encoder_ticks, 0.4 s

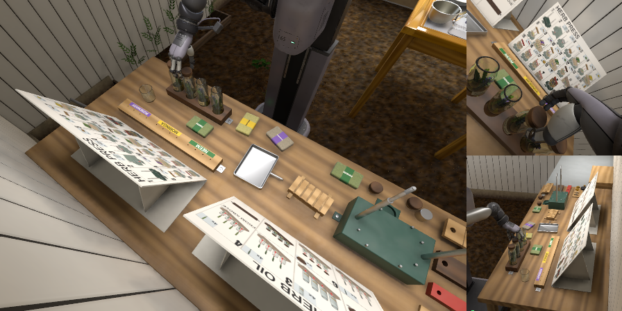R joints 138 71 54 127 78 68 -123, 459 -195 140, 0 0 -100, 100 0 0, 45, tips 12 10 105, 20 68 105, 5 68 105, -8 34 54. Torso joints 660. Base. Camera 863 277 652, -40 -28 -87, -58 82 0
3622,2859,2668,3490,2930,2823,648,45,12,10,105,20,68,105,5,68,105,-8,34,54,660,0,0,2048

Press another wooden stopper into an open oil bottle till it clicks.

3627,2856,2672,3486,2940,2828,643,45,13,10,105,20,68,105,5,68,105,-8,34,55,660,0,0,2048
